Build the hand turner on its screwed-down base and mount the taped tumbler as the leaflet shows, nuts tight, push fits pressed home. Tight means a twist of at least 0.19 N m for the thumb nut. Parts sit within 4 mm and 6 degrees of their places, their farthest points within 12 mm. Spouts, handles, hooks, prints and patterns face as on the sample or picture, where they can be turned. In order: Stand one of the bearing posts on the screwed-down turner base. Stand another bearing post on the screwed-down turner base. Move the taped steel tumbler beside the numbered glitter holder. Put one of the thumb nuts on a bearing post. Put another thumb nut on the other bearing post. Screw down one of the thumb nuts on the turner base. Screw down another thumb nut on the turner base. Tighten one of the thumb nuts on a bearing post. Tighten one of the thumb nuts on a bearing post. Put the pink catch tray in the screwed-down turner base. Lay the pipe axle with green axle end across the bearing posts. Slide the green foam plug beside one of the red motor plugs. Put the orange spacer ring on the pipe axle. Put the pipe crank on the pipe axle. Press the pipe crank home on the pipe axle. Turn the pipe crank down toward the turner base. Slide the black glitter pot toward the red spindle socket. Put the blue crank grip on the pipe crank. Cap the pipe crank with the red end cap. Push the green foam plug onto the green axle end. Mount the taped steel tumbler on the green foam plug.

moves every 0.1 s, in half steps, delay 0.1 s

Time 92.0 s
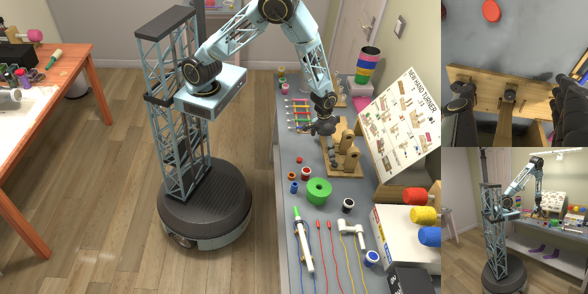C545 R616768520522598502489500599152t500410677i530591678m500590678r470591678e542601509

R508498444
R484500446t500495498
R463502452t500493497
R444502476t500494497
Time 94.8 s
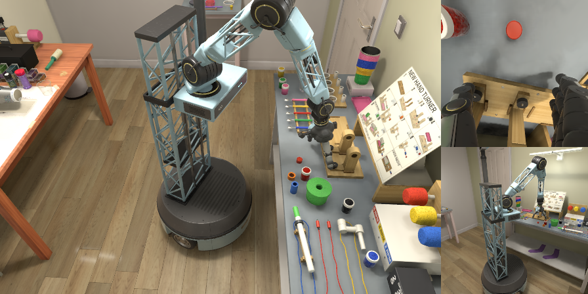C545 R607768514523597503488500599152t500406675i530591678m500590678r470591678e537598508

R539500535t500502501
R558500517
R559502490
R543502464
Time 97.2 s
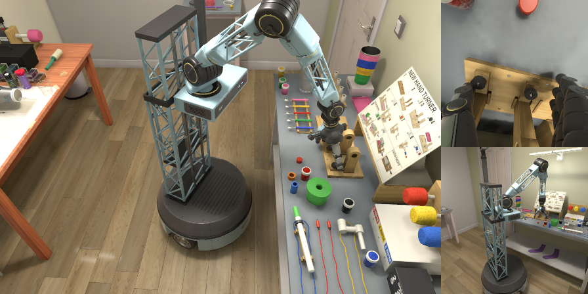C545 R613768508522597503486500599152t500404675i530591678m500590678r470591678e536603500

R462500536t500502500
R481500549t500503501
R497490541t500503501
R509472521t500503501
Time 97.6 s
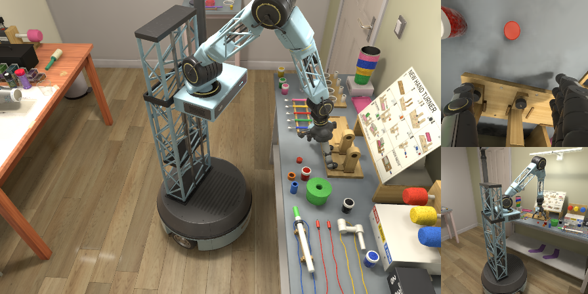C545 R607768515523597503487500599152t500405675i530591678m500590678r470591678e537598509

R528466490t500503501
R556478464
R564504458
R549526468t500499500
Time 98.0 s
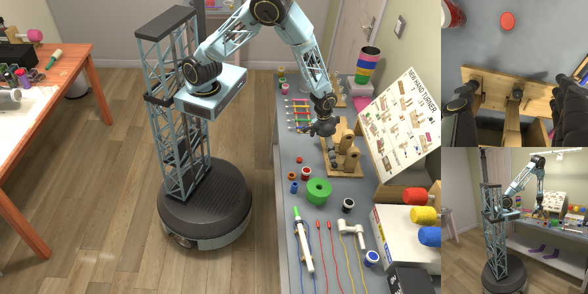C545 R614763513522597503487500599152t500408676i530591678m500590678r470591678e535601502

R518530488
R492522499
R476510502
R467504501
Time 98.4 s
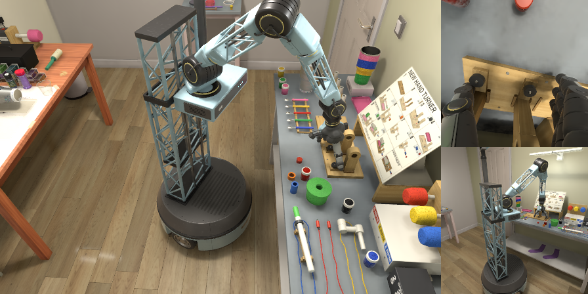C545 R617768510522597503487500599152t500405675i530591678m500590678r470591678e538604501

R460504502t500504501
R459502507t500507503
R467494504t500509504
R482480494t500510505
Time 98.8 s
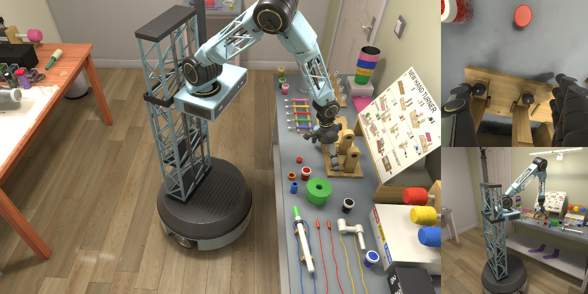C545 R610769510522597503487500599152t500402673i530591678m500590678r470591678e536601503

R499470486t500510505
R512466490
R527478501t500499500
R540494514t500497498
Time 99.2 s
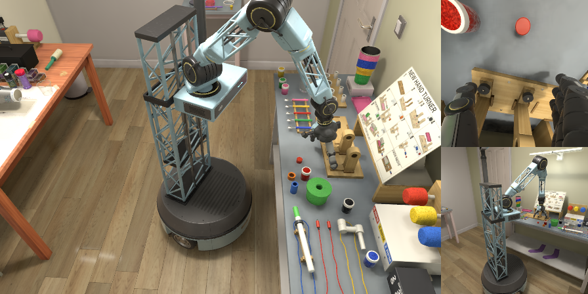C545 R610763508522597503487500599152t500411678i530591678m500590678r470591678e531599501

R544514516
R534530506t500498499
R514532499
R493524498
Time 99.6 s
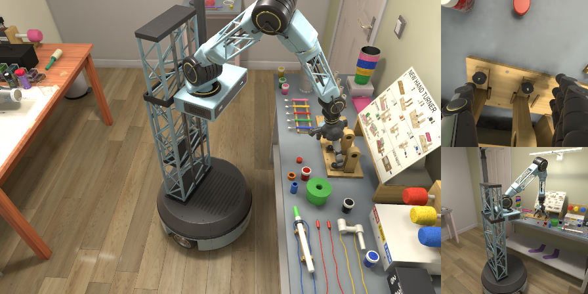C545 R618766510522597503487500599152t500408676i530591678m500590678r470591678e538604501

R477510501
R467504501
R460504502
R458502506t500506503
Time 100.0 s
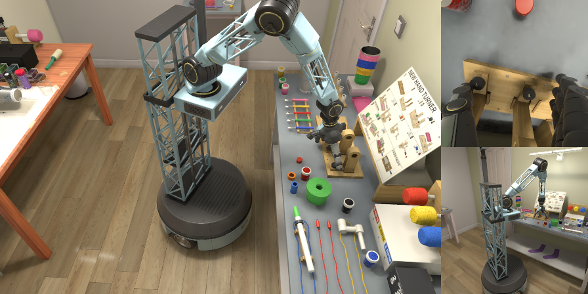C545 R614768509523597503486501599152t500402673i530591678m500590678r470591678e537602502

R465494505t500508504
R482482494t500510504
R494478487t500510504
hold
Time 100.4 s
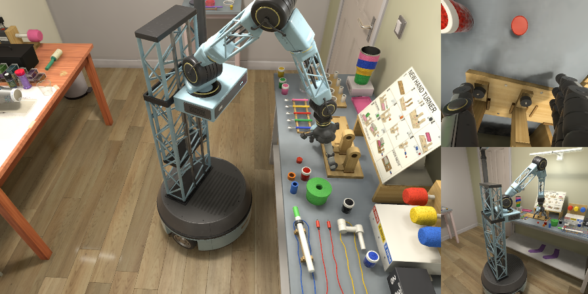C545 R609766509523597503487500599152t500408676i530591678m500590678r470591678e533600502

R500496497t500499500
Rt500497499
Rt500496499
R499498498t500500499i500498500m500498500r500498500
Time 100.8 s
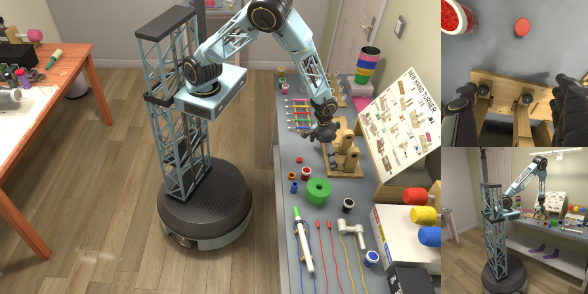C545 R609765508522597503487500599152t500408676i530591678m500590678r470591678e532600501

R501490494t500504499i500494500m500494500r500494500
R496480485t500508500i500491500m500491500r500491500
R474466465497492503500t500510500i500490500m500490500r500490500e453480487
R455460446495480507500t500510500i500490500m500490500r500490500e439478483
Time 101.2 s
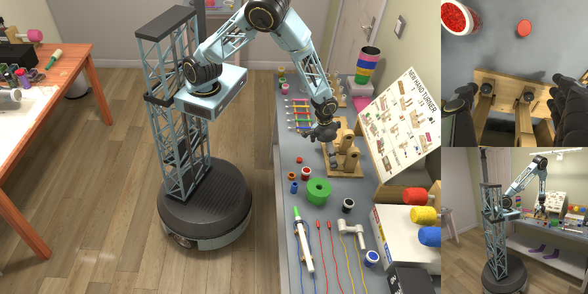C545 R607762505522598503486501599142t500415677i530582679m500581678r470581679e528598499

R482474437496456511500t500509500i500490500m500490500r500490500e451512447
R527500439497432513500t500507499i500490499m500490499r500490499
R564526445501426507500t500506499i500490499m500489499r500490499
R568536457504434499500t500506499i500490499m500489500r500490499
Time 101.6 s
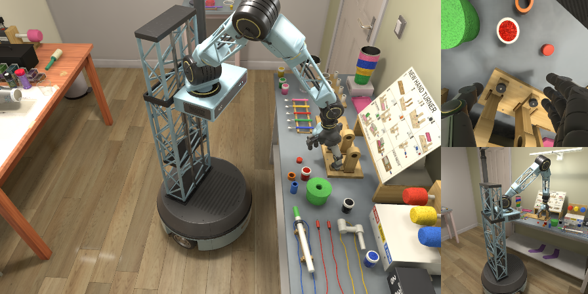C545 R609760493513599507449500586120t500425676i530569678m500568678r470568678e522607485

R549538478505460496500t500507499i500489500m500489500r500490500
R525538492t500508499i500489500m500489500r500489500
R508530504499498498500t500509500i500488500m500488500r500488500
R502520506t500510500i500488500m500488500r500488500
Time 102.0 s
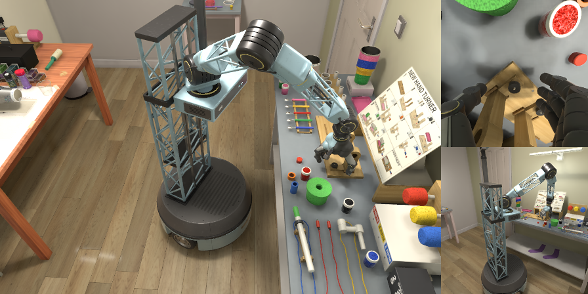C545 R615768491512599512434499575098t500433675i530556678m500555678r470556678e524619476

R501510502t500510500i500488500m500488500r500488500
Rt500510500i500488500m500488500r500488500
Rt500510500i500488500m500488500r500488500
Rt500510500i500488500m500488500r500488500
